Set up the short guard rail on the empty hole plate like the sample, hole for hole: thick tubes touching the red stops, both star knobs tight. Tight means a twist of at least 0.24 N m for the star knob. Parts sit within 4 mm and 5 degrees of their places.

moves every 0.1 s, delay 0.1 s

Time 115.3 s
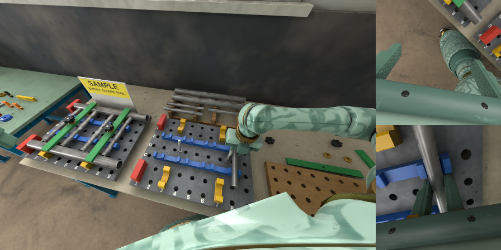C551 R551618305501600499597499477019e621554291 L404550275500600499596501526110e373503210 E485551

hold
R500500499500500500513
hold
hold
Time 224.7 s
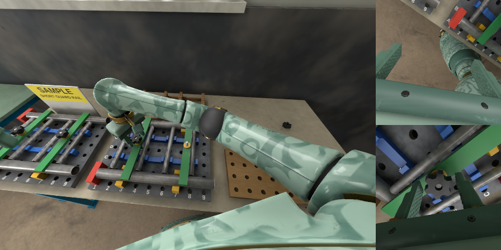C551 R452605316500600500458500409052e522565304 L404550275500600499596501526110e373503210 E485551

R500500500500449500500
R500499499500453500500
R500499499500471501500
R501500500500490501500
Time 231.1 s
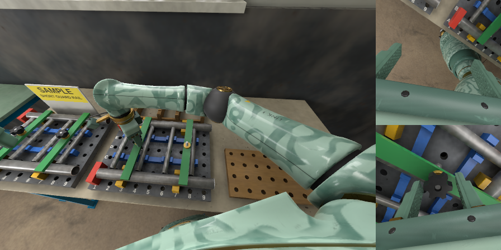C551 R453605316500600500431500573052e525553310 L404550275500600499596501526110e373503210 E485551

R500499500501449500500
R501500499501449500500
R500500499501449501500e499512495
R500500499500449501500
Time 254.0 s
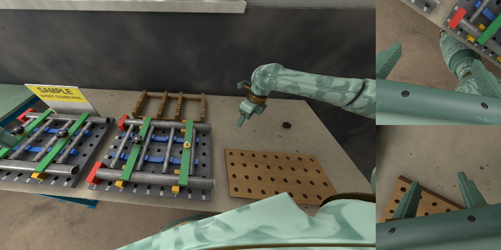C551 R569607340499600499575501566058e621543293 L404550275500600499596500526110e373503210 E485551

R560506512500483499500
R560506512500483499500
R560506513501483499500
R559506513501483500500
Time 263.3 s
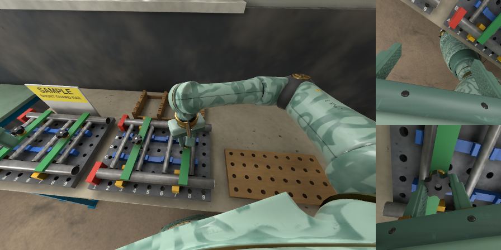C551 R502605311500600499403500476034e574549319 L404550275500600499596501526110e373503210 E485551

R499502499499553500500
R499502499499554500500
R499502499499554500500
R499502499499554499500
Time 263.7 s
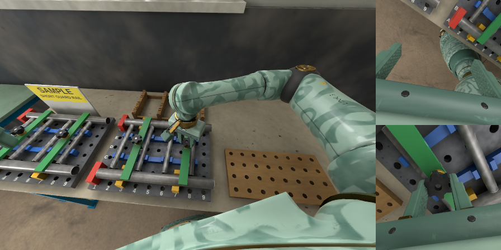C551 R503605311500600499415500553034e574544320 L404550275499600499596501526110e373503210 E485551

R499502499499553499500
R498502499499553500500
R498502499499554500500
R498502499499554500500e496491500
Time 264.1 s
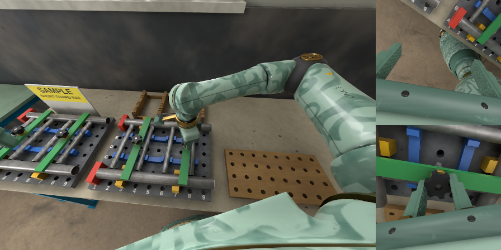C551 R503605311500600500480500598034e573538320 L404550275499600499596501526110e373503210 E485551

R498502500498553500500
R498502500498554500500
R498502500498554500500
R498502500498554500500
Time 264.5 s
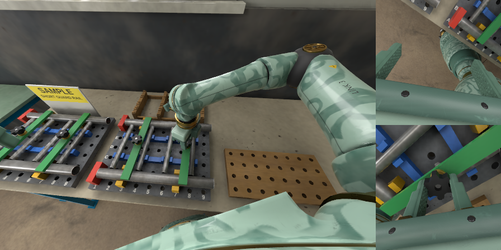C551 R503605311500600500557500582034e572533321 L404551276499600499596501526110e373504210 E485551

R498502500498554500500
R498502500499554500500
R498502500499554500500
R498502500499550500500
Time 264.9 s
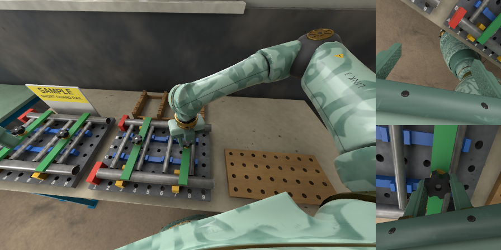C551 R503605311501600499599499515034e570526320 L404551276499600499596501526110e373504210 E485551

R498502500499531500500
R499502500500511501500
hold
hold
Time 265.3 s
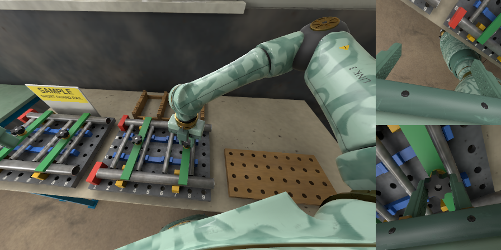C551 R503605311500600499595500469034e569523320 L404551276500600499596501526110e373504210 E485551

R499502500500500500518
hold
hold
R499500500500501501500
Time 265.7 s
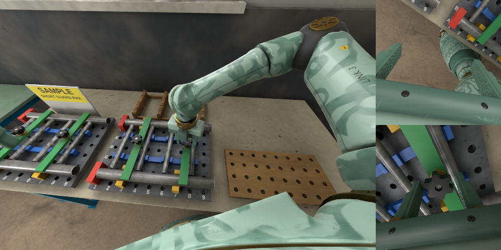C551 R503606311501600499595499469052e568523320 L404551275500600499596501526110e373503210 E485551

R500499499500497501500
R500499500500478501500e504510501
R500499500500459500500
R501500500500450500500
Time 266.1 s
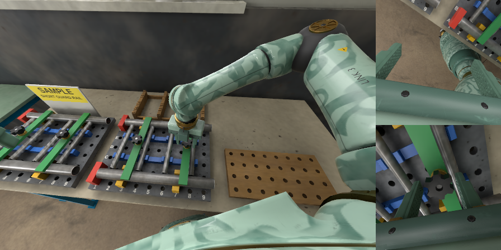C551 R502606311500600499598500482052e569524320 L404551275500600499596501526110e373503210 E485551

R501500500501449501500
R501500500501449501500
R500499500501449500500
R500499500501449500500
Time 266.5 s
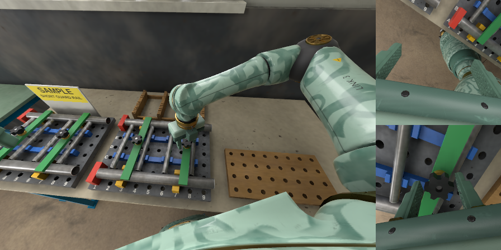C551 R503606311500600499583501555052e571530320 L404550275500600499596501526110e373503210 E485551

R500500499500449501500
R500500499500449501500
R500500500501449500500e502516500
R500500500501449500500
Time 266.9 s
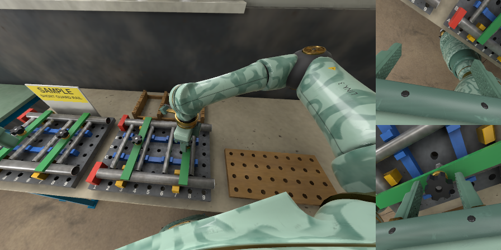C551 R502606311500600498520502598052e573535320 L404550275500600499596501526110e373503210 E485551

R500500500501449501500
R501499500501449501500
R501499499501448500500
R500500499501448500500
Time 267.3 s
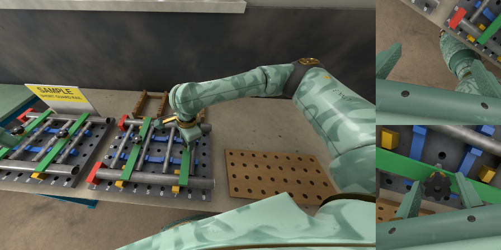C551 R502605311500600499446501584052e574542320 L404550275500600499596501526110e373503210 E485551

R500500500500449500500
R501500500500449501500
R501500500501449501500
R500499500501449501500e500516497
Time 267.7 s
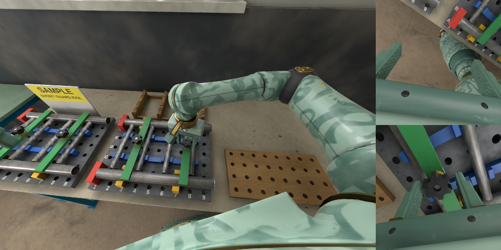C551 R503605311500600498402500521052e574547319 L404550275500600499596501526110e373503210 E485551

R500499500501449501500
R500500499501449501500
R500500500501449500500
R500500500500449500500
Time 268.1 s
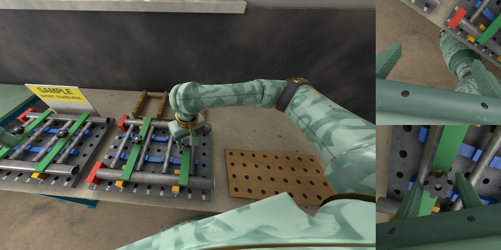C551 R502605311500600499416499446052e575553318 L404550275500600499596501526110e373503210 E485551

R500500499500449501500
R501500499501449501500e499516496
R501500499501449501500
R500499500500449500500
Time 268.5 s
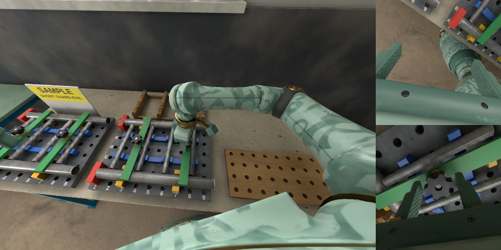C551 R503605311500600499478499402052e574559317 L404550275500600499596501526110e373503210 E485551

R500499500501453500500
R500500500500470500500
hold
R500500500500499500500
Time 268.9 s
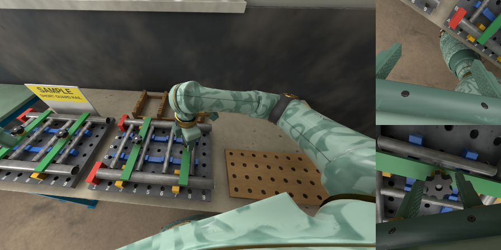C551 R503605311500600499541499409052e573563315 L404550275500600499596501526110e373503210 E485551

R500500499501500500460
R501499499500500500460
R501499500500501500462
hold
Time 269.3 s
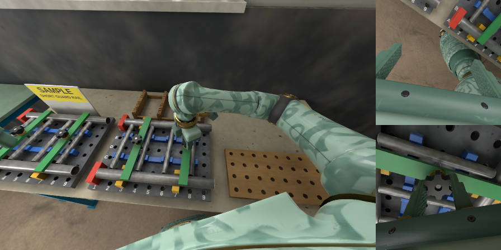C551 R502605310500600499543499410035e573563315 L404550275500600499596501526110e373503210 E485551

R500499501500504500500
R500499501500522500500e501497501
R500499501500541500500
R500499500500550499500
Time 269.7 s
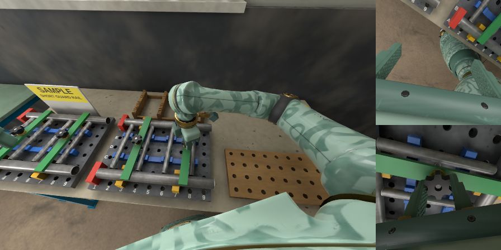C551 R502605311500600499529499404035e573563316 L404550275500600499596501526110e373503210 E485551

R500499500499552499500
R500499500499552499500
R500499500499552499500e501488503
R500499500499551500500
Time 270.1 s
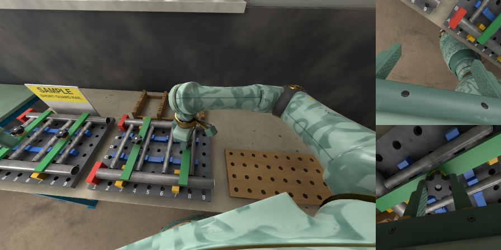C551 R502605311500600499455499411035e574556318 L404550275500600499596501526110e373503210 E485551

R500499500499551500500
R500499500499552500500
R500499500499551500500
R499499500499550500500
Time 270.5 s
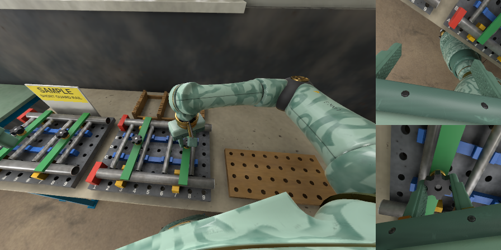C551 R503605311500600499405500469035e574551319 L404550275500600499596501526110e373503210 E485551

R499499499499551499500
R499499499499552499500
R499499499499551500500e499490501
R499499499499551499500
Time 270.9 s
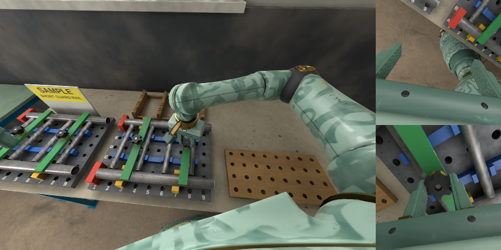C551 R502605311500600499407500536035e574544320 L404550275500600499596501526110e373503210 E485551

R499499499499552499500
R499499499499552500500
R499499499499551500500
R498499500498551499500
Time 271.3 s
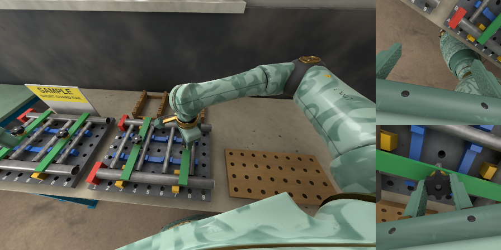C551 R503606311500600500468500595035e573539320 L404550275500600499596501526110e373503210 E485551

R498499500498551499500
R498499500499551500500
R498499500499551500500e498491500
R498499500499552500500
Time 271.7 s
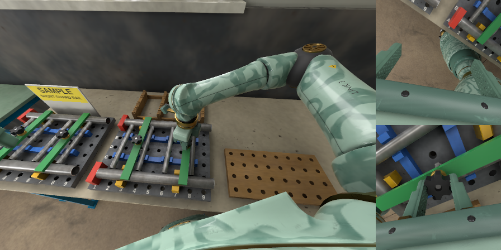C551 R503606311500600499544501590035e572533321 L404550275500600499596501526110e373503210 E485551

R498499500499551500500
R498499500499551500500
R498499500500551500500
R498499500500551500500
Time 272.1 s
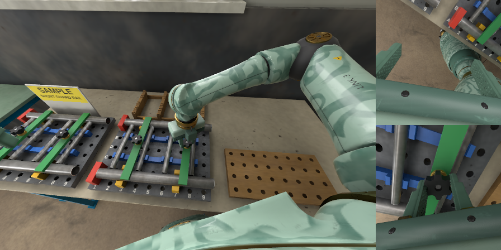C551 R503606311501600499595500532035e570528320 L404550275500600499596501526110e373503210 E485551

R498499500499548500500
R499499500500530500500
hold
R499499500500501500500
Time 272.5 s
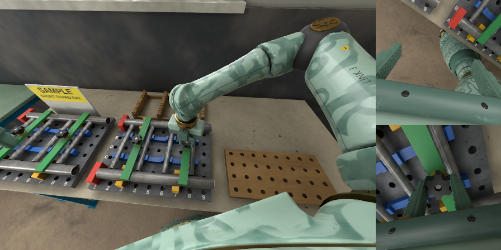C551 R503606311500600499595500469035e569523320 L404550275500600499596501526110e373503210 E485551

hold
R499499500500499500517
hold
hold
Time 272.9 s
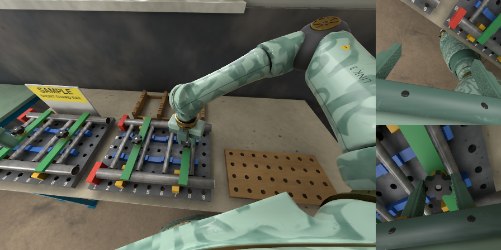C551 R503606311500600499595500468052e569522320 L404550275500600499596501526110e373503210 E485551

hold
R500500499500496500500
R500500499500478500500
R500499500500459501500
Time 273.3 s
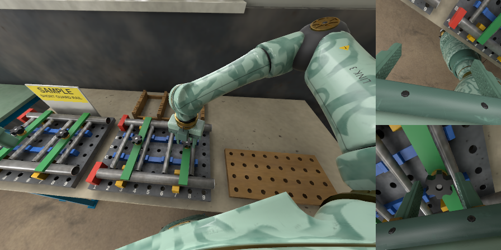C551 R502606311500600499597500475052e569523320 L404550275500600499596501526110e373503210 E485551

R500499500501451501500
R500500499501449501500
R501500500501449500500e505517501
R501500500501448500500
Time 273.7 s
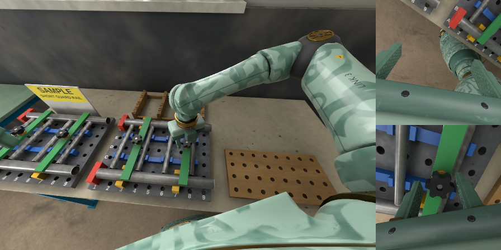C551 R502605311500600499589501547052e571528320 L404550275500600499596501526110e373503210 E485551

R500500500500449500500
R500500500500449500500
R500500500501449501500
R500500499501449501500
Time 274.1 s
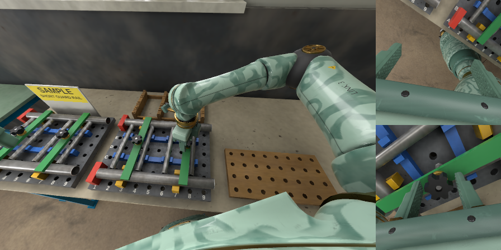C551 R502605311500600498530502595052e572534321 L404550275500600499596501526110e373503210 E485551

R501500499501449500500
R501500500501449500500
R500499500500449501500
R500500500500449501500
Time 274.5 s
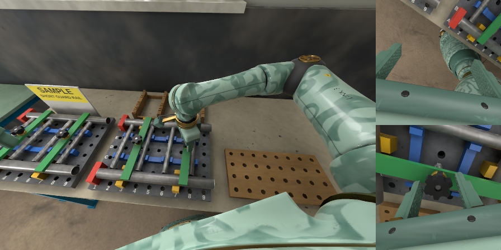C551 R503606311500600499454501589052e573539320 L404550275500600499596501526110e373503210 E485551

R500500500501448501500e502516498
R500500500501449501500
R501500499501449500500
R501500499501449500500
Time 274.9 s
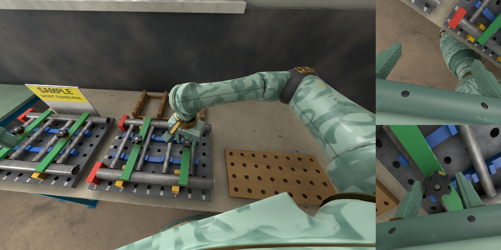C551 R502606311500600498405500531052e574546320 L404551275500600499596501526110e373503210 E485551

R500499499501449501500
R500499500500449501500
R500500500500449500500e500516497
R500500500501449501500
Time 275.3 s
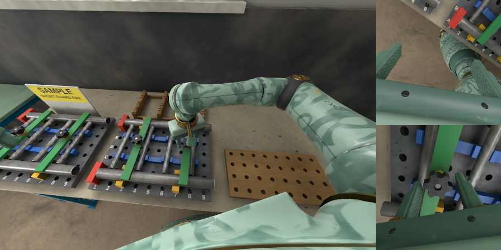C551 R502605311500600498411499454052e574551319 L404551275500600499596501526110e373503210 E485551

R500500500501449501500
R501500500501449501500
R500500499501449501500
R500500499501449500500
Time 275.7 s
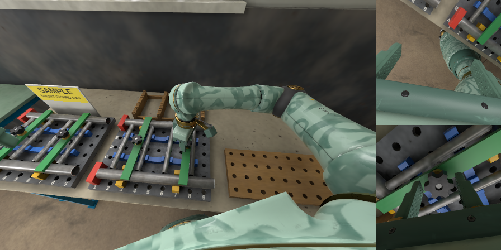C551 R503606311500600499469499405052e574557317 L404551275500600499596501526110e373503210 E485551

R500500499500448500500e497516496
R500500500500452500500
R501500500500471500500
hold
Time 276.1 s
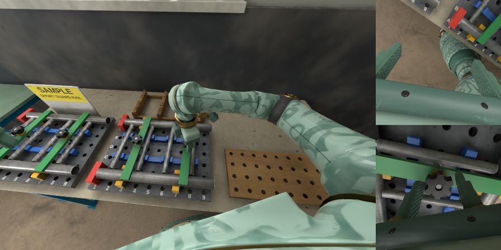C551 R502605311500600499539499408052e573563315 L404550275500600499596501526110e373503210 E485551

hold
R500500500501500500460
R500500500501500500460
R500499500500501500465
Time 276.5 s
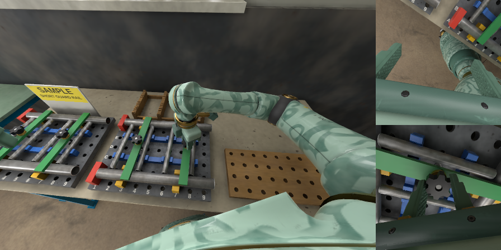C551 R503605310500600499543499410034e573564315 L404550275500600499596501526110e373503210 E485551

hold
R500499500500504501500
R500499500500521500500
R500499500500541500500
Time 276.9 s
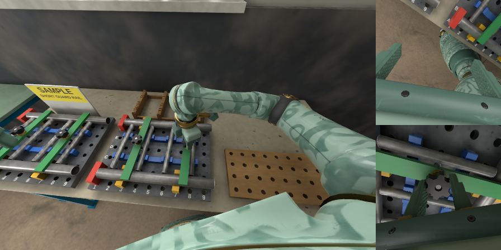C551 R503605311500600499536499407034e573564315 L404550275500600499596501526110e373503210 E485551

R500500500500550500500
R500499500499551499500e501488504
R500499500499551499500
R500499500499551499500
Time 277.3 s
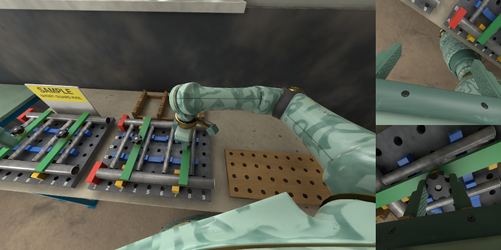C551 R503605311500600499464499407034e574558317 L404550275500600499596501526110e373503210 E485551

R500499500499552499500
R499499500498551499500
R499499500498551500500
R499499500499551500500e500490502
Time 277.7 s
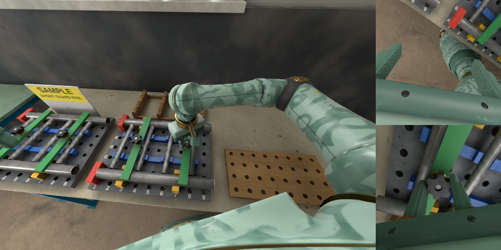C551 R503605311500600499409500460034e574552319 L404550275500600499596501526110e373503210 E485551

R499499500499551500500
R499499500499552500500
R499499500499552500500
R499499500499551500500
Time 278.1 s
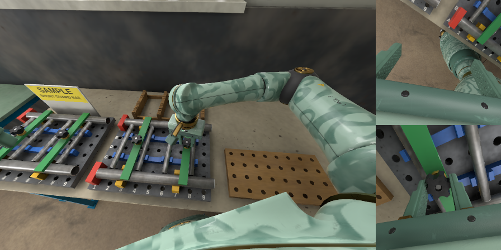C551 R503605311500600499407500536034e574546320 L404550275500600499596501526110e373503210 E485551

R499499500499551500500
R499499500499552500500
R499499500499552499500
R499499500498551499500e497490501
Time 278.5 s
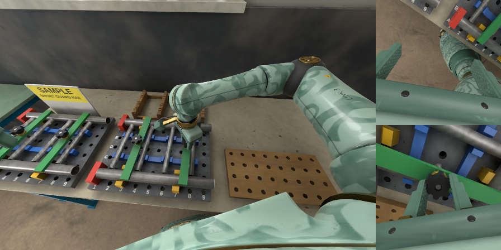C551 R503605311500600500459500591034e574540320 L404550275500600499596501526110e373503210 E485551

R499499500498551500500
R499499500498551500500
R499499500498552500500
R499499499498551500500
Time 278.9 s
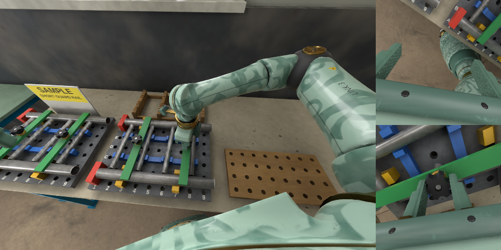C551 R503605311500600500536500593034e573535321 L404550275500600499596501526110e373503210 E485551

R499499499498551500500
R499499499498551500500
R498499499498551500500
R498499499498551500500
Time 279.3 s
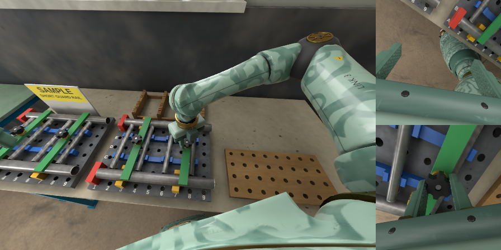C551 R503605311500600500591500541034e571529320 L404550275500600499596501526110e373503210 E485551

R498499499499551500500e497490499
R498499499499548500500
R499499499499529500500
R499499499499510500500
